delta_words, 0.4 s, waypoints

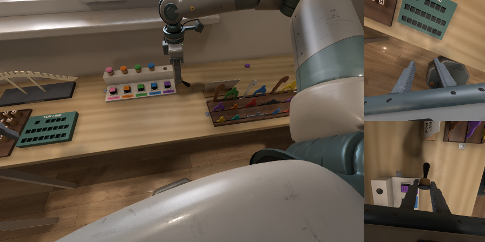R -15 423 488, 5 100 0, 7 0 -100, 31. L -509 361 156, 0 100 0, 77 0 63, 50. Base. Camera 548, 0 85 53, 100 0 0

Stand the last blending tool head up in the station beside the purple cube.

R left 45 up 27 away 87 tipaway 3 cw 16 tipleft 33 close 6 L right 0 B500500500
